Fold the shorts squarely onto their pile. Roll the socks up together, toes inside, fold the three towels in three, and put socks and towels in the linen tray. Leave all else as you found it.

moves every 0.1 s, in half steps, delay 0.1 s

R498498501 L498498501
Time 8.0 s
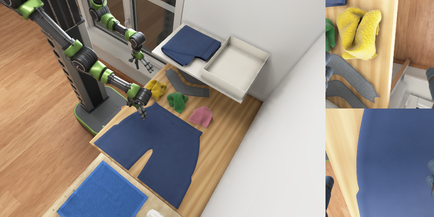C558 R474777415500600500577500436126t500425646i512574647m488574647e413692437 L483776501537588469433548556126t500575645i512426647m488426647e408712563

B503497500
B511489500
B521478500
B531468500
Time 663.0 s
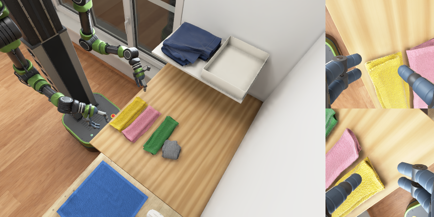C558 R425783393552581472417540462050t500466645i512533647m488533647e313746455 L482783466515596476552472419051t500534645i512467647m488467647e389748532

R517492472448476509500
R517490472448476509500
R518486474449474508500
R521484477449474508500
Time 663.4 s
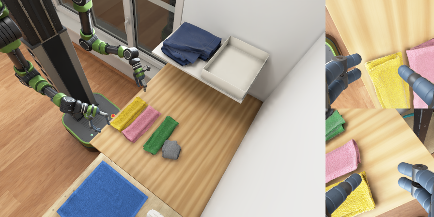C558 R429781388554571454423519439050t500466645i512533647m488533647e315746453 L482783466515596476552472419051t500534645i512467647m488467647e389748532

R523482480448474509500
R524482482448472509500
R526478485448472509500
R527476487448470509500
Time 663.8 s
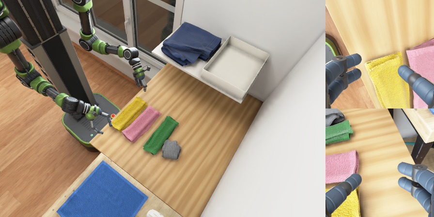C558 R433778384558559445432497426050t500466645i512533647m488533647e317747451 L482783466515596476552472419051t500534645i512467647m488467647e389748532

R529476491448470509500
R531476494448470509500
R533476498448468509500
R533474502448468509500
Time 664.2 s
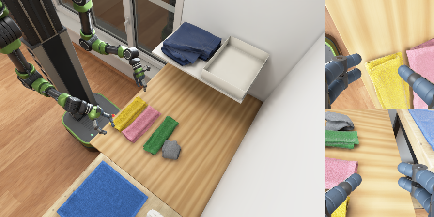C558 R439773383567542439449467420050t500466645i512533647m488533647e319748449 L482783466515596476552472419051t500534645i512467647m488467647e389748532

R532476505448466509500
R533476509448466509500
R535476513448466509500
R537476516448464509500
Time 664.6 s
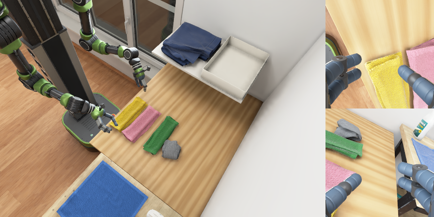C558 R444770384576529442464444425050t500466645i512533647m488533647e321748447 L482783466515596476552472419051t500534645i512467647m488467647e389748532

R537478521448464509500
R534482524448464509500
R534482527448464509500
R533484530448462509500
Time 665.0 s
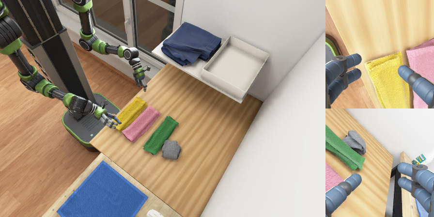C558 R451766388586517452482422440050t500466645i512533647m488533647e324749445 L482783465515596476552472419051t500534645i512467647m488467647e389748532

R532488533449462510500
R531490535449460510500 L497498499502500499500
R529492536449460510500 L496498497503500501500
R526494538451460511500 L495500496
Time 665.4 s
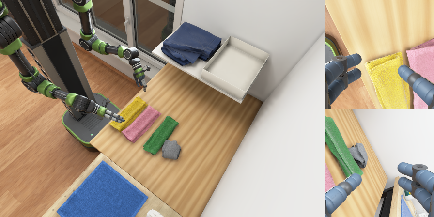C558 R457764394595510469498407464050t500466645i512533647m488533647e326749443 L482783465515596477552473419051t500534645i512467647m488467647e389748533

R524500539451460511500 L494500494
R523502542451460511500 L494500494501500502500
R522504543450460512500 L495500491503500501500
R519508542451460511500 L494502490504500503500
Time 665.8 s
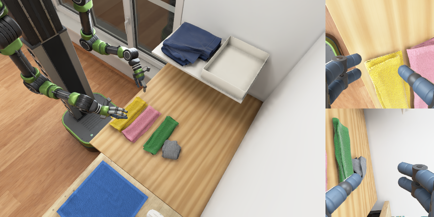C558 R461765402599510492510401497050t500466645i512533647m488533647e329749442 L481783464514597478552474418051t500534645i512467647m488467647e390748533

R516510541452458513500 L493502488504500503500
R514514541452458513500 L493502488504500503500
R511516540453458515500 L492502486505500502500
R507518537453458515500 L491502484505500502500
